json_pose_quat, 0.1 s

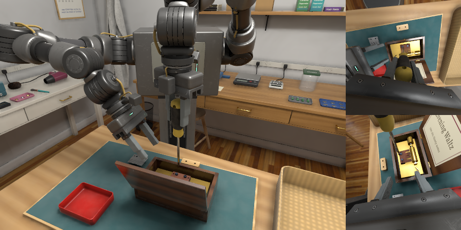R 511 -86 125, 22 57 -79, 93 -36 0, 60. L 543 -4 238, 0 0 -100, 69 73 1, 33. Camera 1002 -7 488, -88 -2 -47, -1 100 -1
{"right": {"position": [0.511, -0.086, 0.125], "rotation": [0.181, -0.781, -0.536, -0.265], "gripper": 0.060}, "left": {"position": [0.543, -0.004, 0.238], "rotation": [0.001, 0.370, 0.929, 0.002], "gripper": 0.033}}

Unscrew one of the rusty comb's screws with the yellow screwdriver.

{"right": {"position": [0.524, -0.085, 0.096], "rotation": [0.169, -0.787, -0.540, -0.246]}, "left": {"position": [0.544, -0.004, 0.238], "rotation": [0.001, 0.373, 0.928, 0.002], "gripper": 0.000}}
